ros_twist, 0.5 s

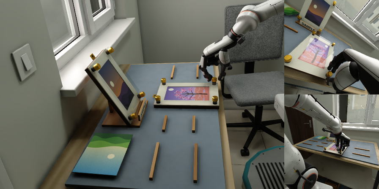R 466 -84 72, -2 0 -100, 94 -33 -2, 26, tips 21 43 176, 34 90 178, 9 90 178, -14 57 94, -31 55 84. Base. Camera 648 1109 632, 12 -88 -47, -99 -8 -10

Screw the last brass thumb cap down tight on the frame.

twist: {linear: {x: 0.002, y: -0.001, z: -0.002}, angular: {x: -0.01, y: -0.01, z: 0.71}}
gripper: {position: 0.025}
thumb: {thumb_x: 0.000, thumb_y: 0.000, thumb_z: 0.000}
index: {index_x: 0.000, index_y: 0.000, index_z: 0.000}
middle: {middle_x: 0.000, middle_y: 0.000, middle_z: 0.000}
ring: {ring_x: 0.000, ring_y: 0.000, ring_z: 0.000}
little: {little_x: 0.000, little_y: 0.000, little_z: 0.000}
cmd_vel: {linear: {x: 0.000, y: 0.000}, angular: {z: 0.000}}
